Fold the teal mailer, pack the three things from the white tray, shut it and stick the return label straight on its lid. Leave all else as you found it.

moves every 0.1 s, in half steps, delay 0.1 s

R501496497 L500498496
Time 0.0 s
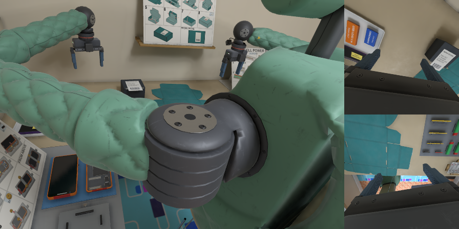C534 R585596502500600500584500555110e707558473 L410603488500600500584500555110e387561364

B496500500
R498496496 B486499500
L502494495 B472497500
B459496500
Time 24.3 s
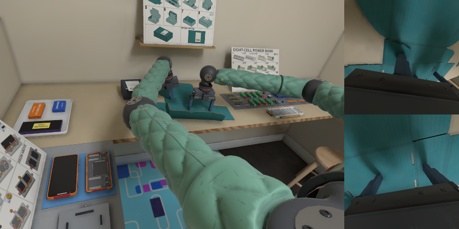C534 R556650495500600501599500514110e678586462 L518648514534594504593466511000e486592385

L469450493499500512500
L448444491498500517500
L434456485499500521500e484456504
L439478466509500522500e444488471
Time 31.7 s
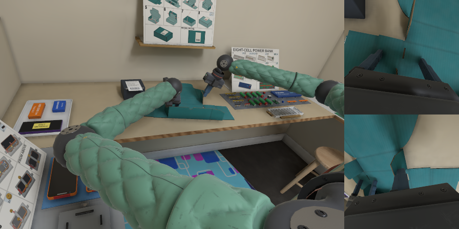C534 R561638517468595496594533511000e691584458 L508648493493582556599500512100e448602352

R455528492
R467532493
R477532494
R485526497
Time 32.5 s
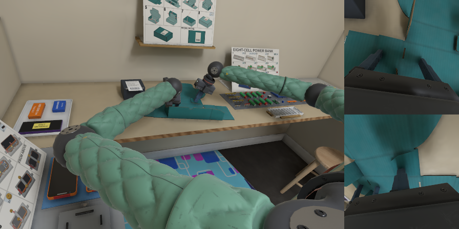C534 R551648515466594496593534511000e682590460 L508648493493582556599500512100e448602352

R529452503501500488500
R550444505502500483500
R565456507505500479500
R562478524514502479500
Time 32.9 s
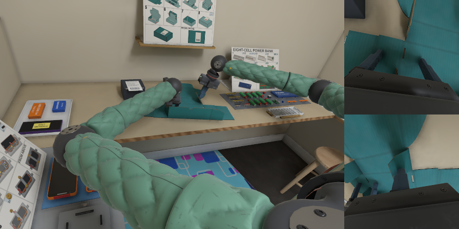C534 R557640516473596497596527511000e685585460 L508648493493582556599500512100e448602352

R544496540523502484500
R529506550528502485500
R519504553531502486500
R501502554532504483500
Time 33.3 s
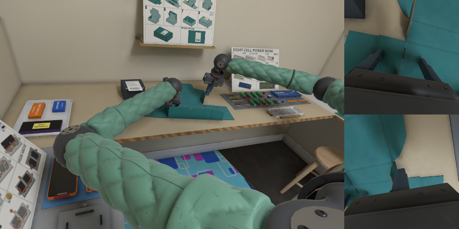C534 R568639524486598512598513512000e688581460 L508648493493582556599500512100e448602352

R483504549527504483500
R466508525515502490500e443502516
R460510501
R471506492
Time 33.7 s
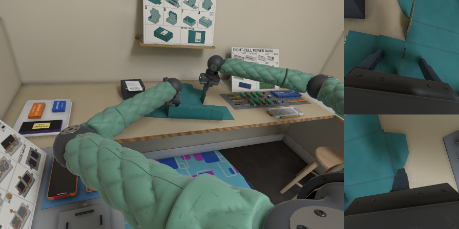C534 R564641534496596529599500511000e681580463 L508648493493582556599500512100e448602352

R491502496
hold
hold
R498494488
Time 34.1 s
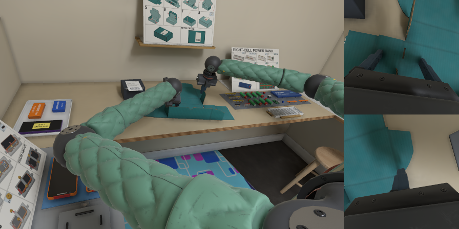C534 R562641533496596529599500511000e678580463 L508648493493582556599500512100e448602352

R500488478
R500482475500498500500
R502476474502498499500
R504472469502500499500
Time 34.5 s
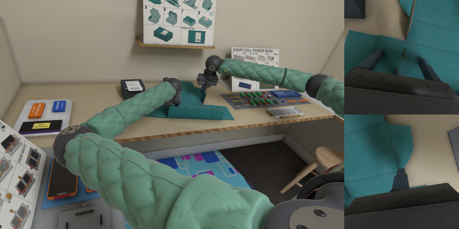C534 R562639530496595530599500512000e680579463 L508648493493582556599500512100e448602352

R505468461504500500500
R504468455505500502500
R504474448504500500500
R504482446504500500500
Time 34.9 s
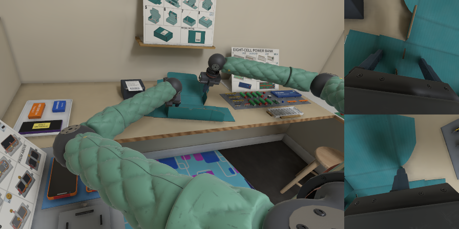C534 R563634523496594533599500512000e684577462 L508648493494582556599500511100e448601352

R504496446
R504506451500500500500
R503512458500500500500
R502514474
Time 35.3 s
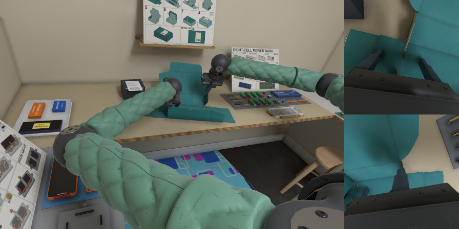C534 R564630513495593537599500512000e689576461 L508648493494582557599500510099e448602352

hold
hold
hold
R500514482499502498500
R501514468499504498500
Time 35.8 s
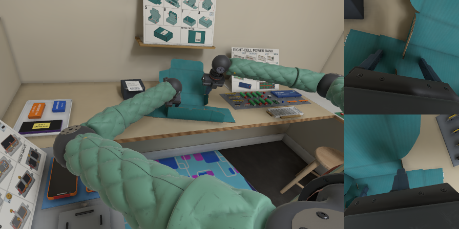C534 R564629511495593538599501512000e689577461 L508648493494582557599500510099e448602352

R501516459
R501520463498504501500
R501522463500504500500
R503526467499504498500 L498520501
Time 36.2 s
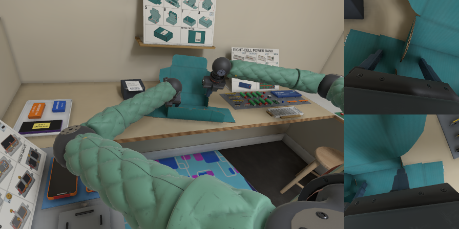C534 R564630504496592538600501509000e690577460 L508648493494582557599500510099e448602352

R501528468499504498500 L499510498502502499500
R502528474500504500500 L501500497502508499460
R501522484 L504498498503508501460
R502514495 L504498498503504501460
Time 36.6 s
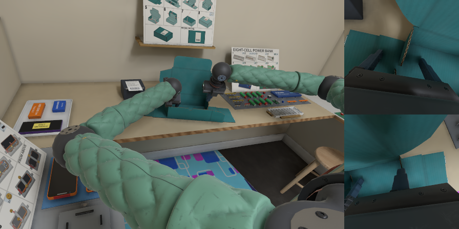C534 R565634497497592538600500507000e691579460 L509648493496582556600500508100e448601352

L504498498502500499460
L503498496502500499460
L501498497502500499460
L501498497500500500460
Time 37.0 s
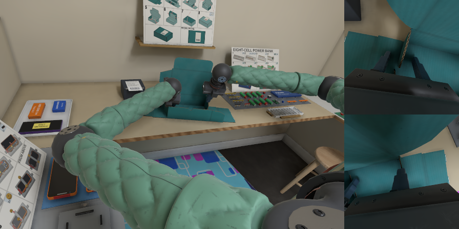C534 R565634497497592539600500506000e691579459 L509648493497582557600500506059e448601352

L499498498500500500463
hold
L501500497
hold
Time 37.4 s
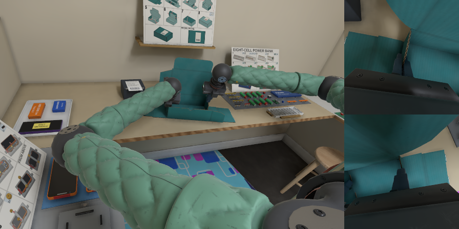C534 R565634497497592539600500506000e691579459 L509648493497582557600500506003e448601352

R501512497
hold
L501506497e505500506
L501510497e507504505
L501516497
L501520497
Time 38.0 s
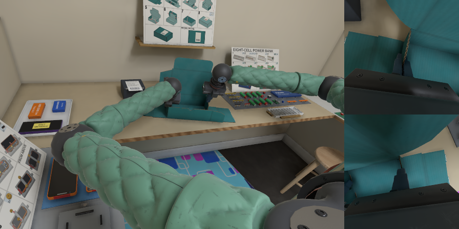C534 R565634497497592539600500506000e691579459 L509648493497582557600500506003e448600352

hold
hold
R513484500492500497500
R524458494486500498500
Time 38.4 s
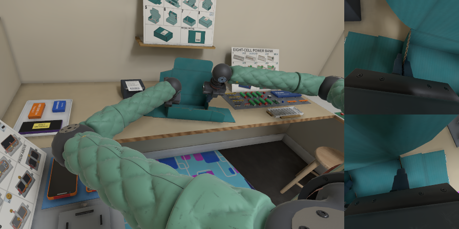C534 R565634497497592539600500506000e691579459 L509648493497582557600500506003e448600352

R523452458481500499500
R515470411479500499500
R505488389481500499500
R504498383480500497500
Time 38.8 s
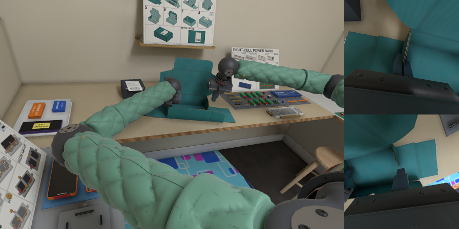C534 R569627485498596526600501506000e695576458 L509648493497582557600500506003e448601352

R503506381478500498500e496508500
R503516390478500498500e496512500
R505550423478502498500e496526497
R504584460478502498500e497538495
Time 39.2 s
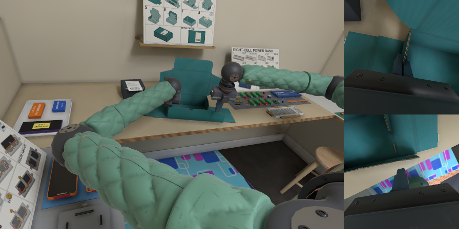C534 R570630462499599512600500507000e696577458 L509648493497582557600500506003e448601352

R505590484481500499500
R505570497487500500500
R516540505
R529512516
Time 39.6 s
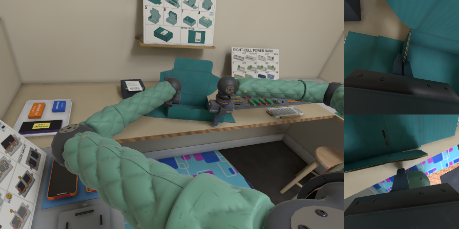C534 R571646459500600501600500506000e697584456 L509648493497582557600500506003e448601352

R535498532500500500500
R533498546
R522498559
R506496564
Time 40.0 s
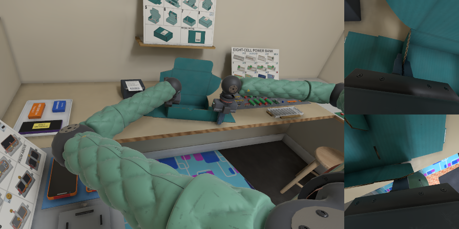C534 R579648467500600500600500506000e703583454 L509648493497582557600500506003e448601352

R483496563
R466496561
R446496548
R434498530
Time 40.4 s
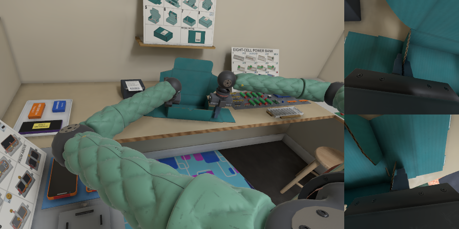C534 R574648481500600499600500506000e699583456 L509648493497582557600500506003e448601352

R433498510
R441498495e438510519
R450496481e449506515
R458496472
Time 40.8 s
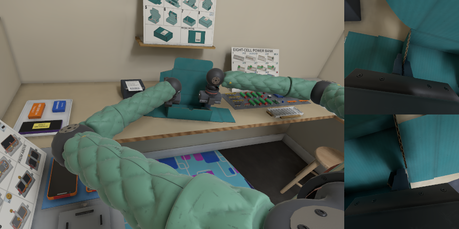C534 R561648482500600499600500506000e686585460 L509648493497582557600500506003e448601352

R469496471
R478498471
R488498481
R500498496
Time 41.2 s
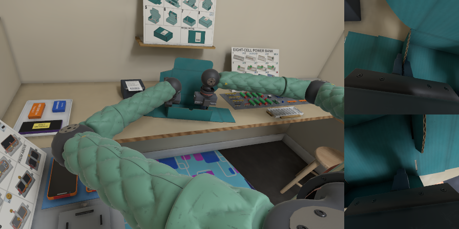C534 R555648478500600500600500506000e680586461 L509648493497582557600500506003e448601352

R522498520
R544498538
R566496531
R575496515
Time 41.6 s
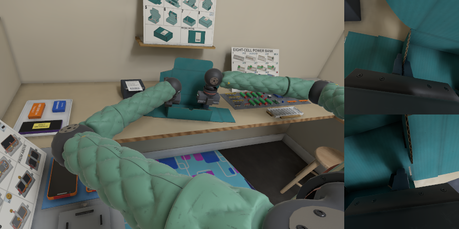C534 R561648482500600500600500506000e684586461 L509648493497582557600500506003e448601352

R580492510
R579486513
R591482518
R601482522
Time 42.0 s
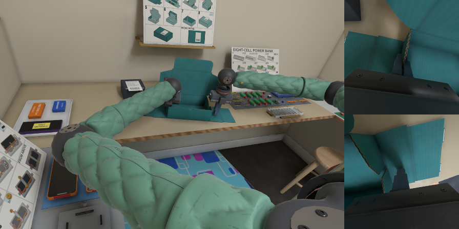C534 R577647485500600500600500506000e699582456 L509648493497582557600500506003e448601352

R605484529
R600488536
R576504533e544482477
R550518522
